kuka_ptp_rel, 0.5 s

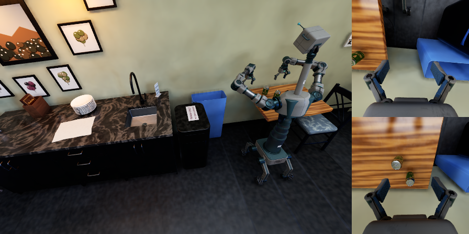R joints 133 37 -96 104 -59 98 -112, 433 -132 327, 0 0 -100, 0 100 0, 96. L joints 132 48 -102 104 115 -98 55, 464 228 296, 0 0 -100, 0 100 0, 96. Torso joints 254. Base. Camera -1018 1181 1330, 74 -4 -67, -14 -99 -9

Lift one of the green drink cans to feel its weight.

R: PTP_REL {A1 -1.78, A2 4.24, A3 -1.21, A4 6.70, A5 -5.49, A6 -3.89, A7 2.54}
L: PTP_REL {A1 -0.04, A2 -0.04, A3 0.01, A4 -0.06, A5 0.03, A6 -0.02, A7 -0.01}
